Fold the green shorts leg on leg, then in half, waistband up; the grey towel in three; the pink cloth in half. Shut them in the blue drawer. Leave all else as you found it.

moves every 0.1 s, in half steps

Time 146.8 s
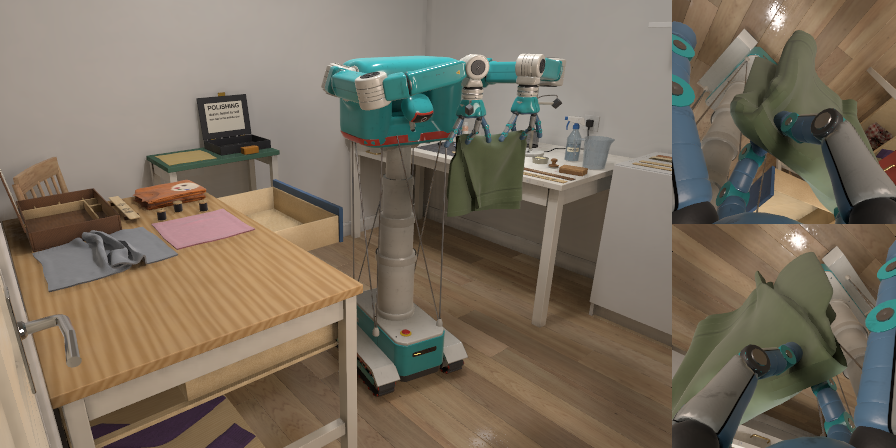C522 R598583616500600499455501589004t500509618i583500619m500526621r425500622e527544619 L645582636500600500545500411002t500499619i575500622m500484620r415500618e684539697

R495494504500500500500
hold
hold
hold
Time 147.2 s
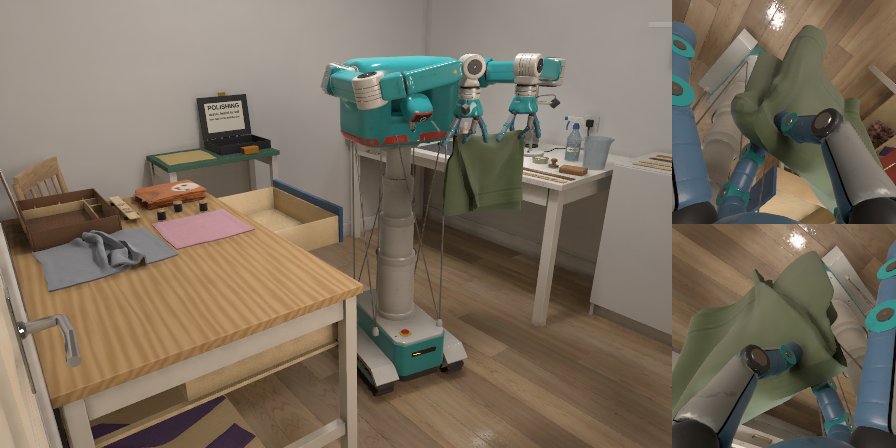C522 R597583616500600499456500590004t500509618i583500619m500526621r425500622e525544620 L644582636500600500543500410002t500499619i575500622m500484620r415500618e684539695

hold
hold
B500500500
hold
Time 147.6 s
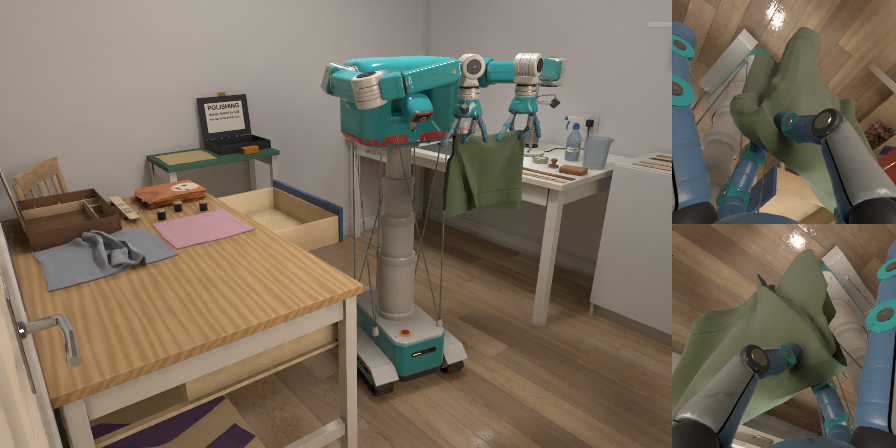C522 R596583615500600499457501590004t500509618i583500619m500526621r425500622e525544620 L644582635500600500543500410002t500499619i575500622m500484620r415500618e684539694

hold
R504496505500498500500 L505496507500498500500
L502492513
R498494503500500500500 L498494503500500500500
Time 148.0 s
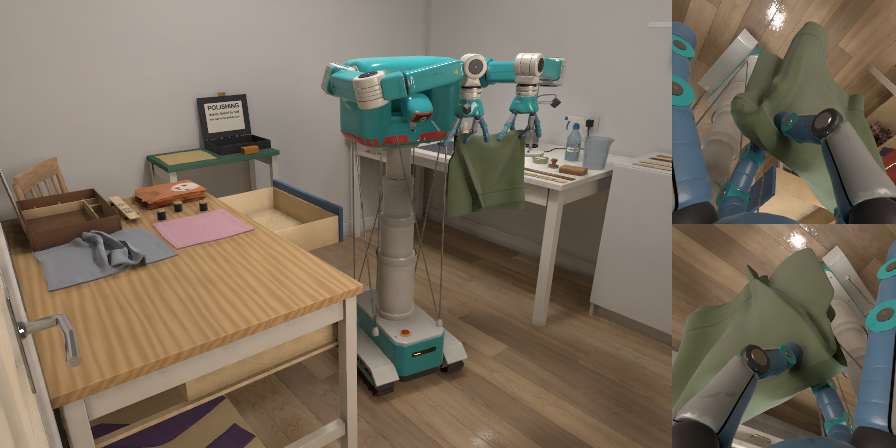C522 R597583616500600499455501589004t500509618i583500619m500526621r425500622e526544620 L645582636500600500544500410002t500499619i575500622m500484620r415500618e684539695

R495498497 L496498495
R495498497 L498498496500502500500
R498496503
hold
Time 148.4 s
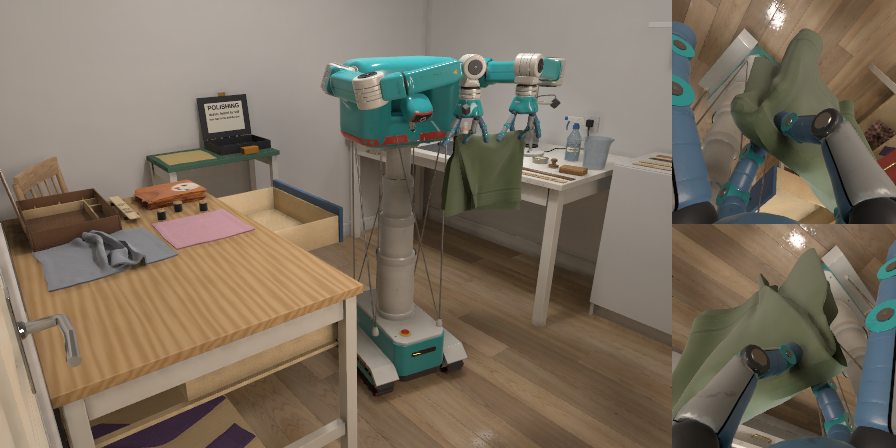C522 R597583616500600500456500590004t500509618i583500619m500526621r425500622e526544620 L644582635500600500543500410002t500499619i575500622m500484620r415500618e684539695

hold
hold
R497496501
hold
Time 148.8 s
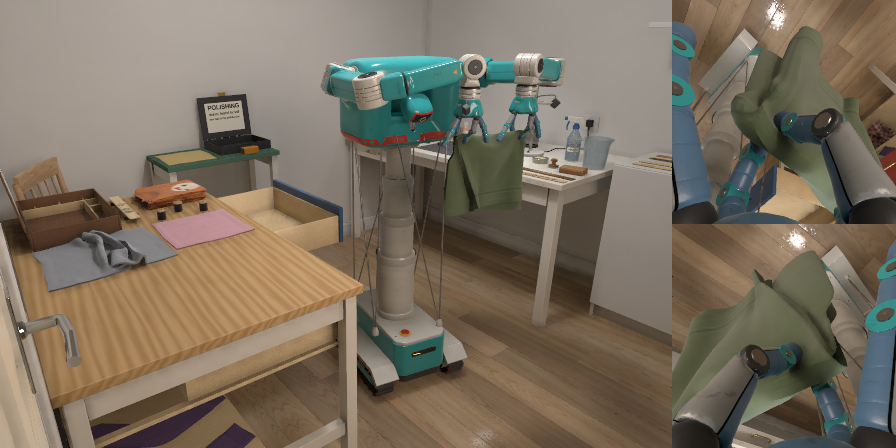C522 R597583616500600500456500590004t500509618i583500619m500526621r425500622e526544620 L644582635500600500543500410002t500499619i575500622m500484620r415500618e683539695

hold
hold
hold
hold
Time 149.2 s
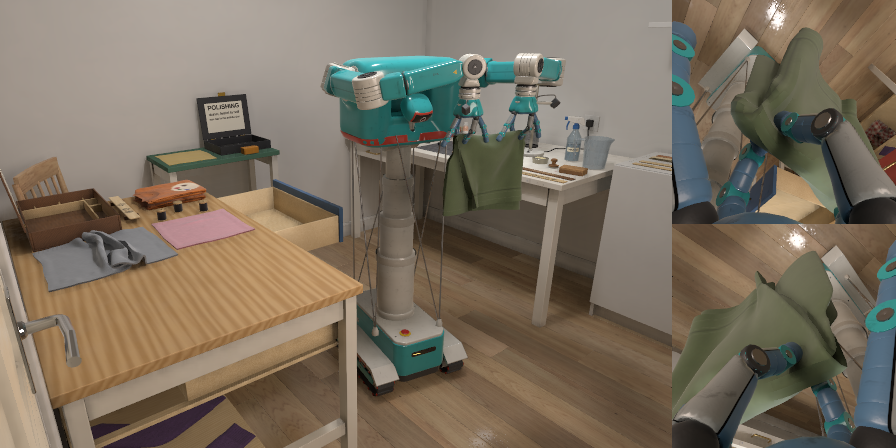C522 R597583616500600500456500590004t500509618i583500619m500526621r425500622e525544620 L644582635500600500543500410002t500499619i575500622m500484620r415500618e683539695

hold
hold
hold
hold
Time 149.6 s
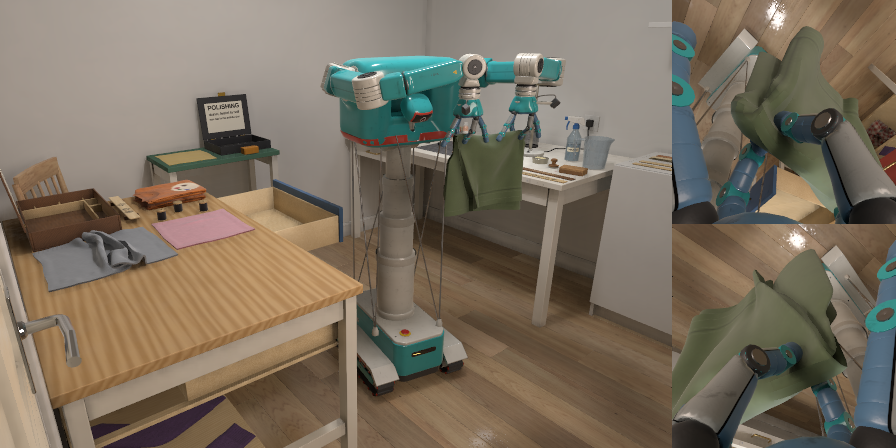C522 R597583616500600500456500590004t500509618i583500619m500526621r425500622e525544620 L644582635500600500543500410002t500499619i575500622m500484620r415500618e683539695

R499496502 B498501500
B490501502
B478501505
B465500514
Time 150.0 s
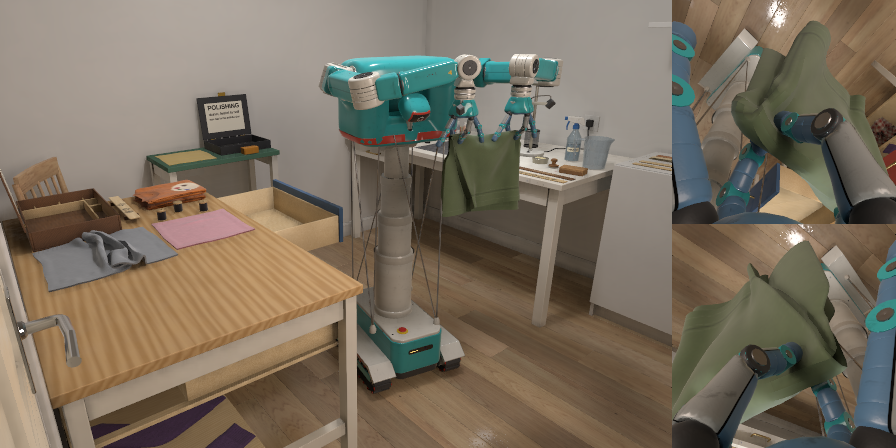C522 R593583621500600500457500590004t500509618i583500619m500526621r425500622e522544625 L641582640500600501542501409002t500499619i575500622m500484620r415500618e681539698

R497492510498500499500 B455498521
B446498524
B440498524
L497496505 B437498525
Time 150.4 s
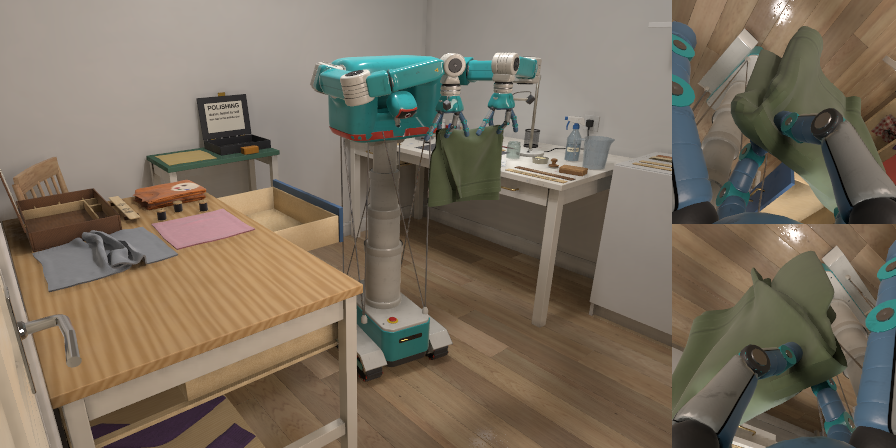C522 R587583644500600500453500589004t500509618i583500619m500526621r425500622e517544644 L634582665500600500546500411002t500499619i575500622m500484620r415500618e673539723

B437498525
B439499524
B446499523
B455499523
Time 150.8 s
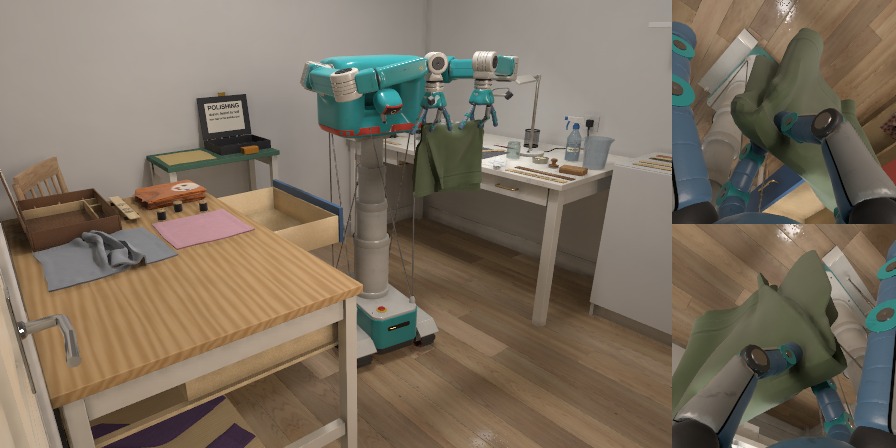C522 R580583668500600499450501587004t500509618i583500619m500526621r425500622e509544665 L626582691500600500549500413002t500499619i575500622m500484620r415500618e663539750

B466499521
B479500518
L499498497 B491500513
B498500503
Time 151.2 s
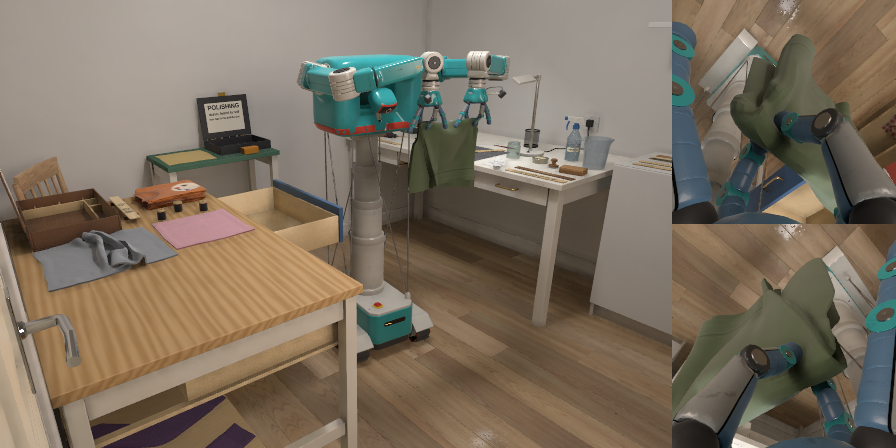C522 R579583675500600499448501585004t500509618i583500619m500526621r425500622e508544673 L624582699500600500551500414002t500499619i575500622m500484620r415500618e659539762

L501498498 B500501490
B500501476
R495494504 B501500463
R494496501 L496496502 B501499455
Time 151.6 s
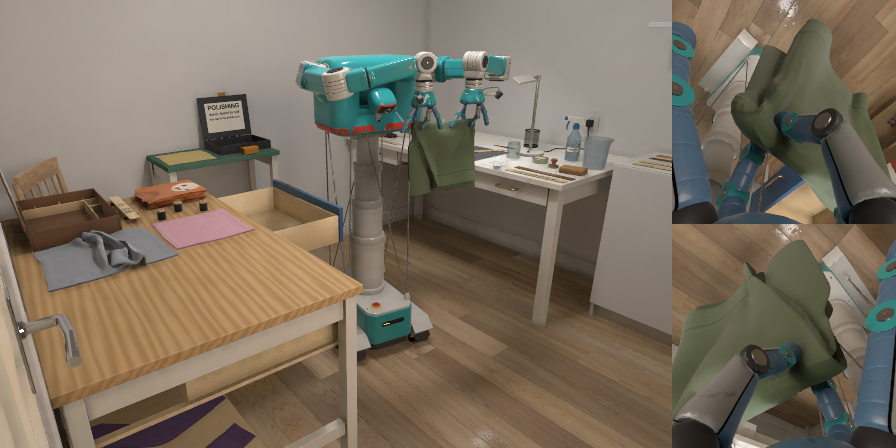C522 R572582673500600499454501589004t500509618i583500619m500526621r425500622e502544675 L619582694500600500545500411002t500499619i575500622m500484620r415500618e658539756

L498498496 B501498447
B501496440
B501494435
R497496501 B501492432
